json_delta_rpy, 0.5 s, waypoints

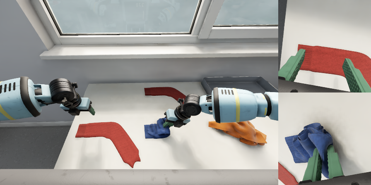R 428 -152 805, 0 34 -94, 0 -94 -34, 12. L 464 280 880, 17 0 -99, 0 -100 0, 70. Base. Head 0 48. Camera 156 0 1380, 67 0 -74, 0 -100 0

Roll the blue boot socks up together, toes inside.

{"right": {"position": {"x": -0.8, "y": 18.8, "z": 16.4}, "rotation": {"roll": -16.5, "pitch": 0.4, "yaw": 0.0}, "grip": 0.05}, "left": {"position": {"x": 0.0, "y": 0.1, "z": -0.1}}, "base": {"forward": -0.1, "left": -0.1, "turn_left": 0.0}, "head": {"pan": 0.0, "tilt": -0.1}}
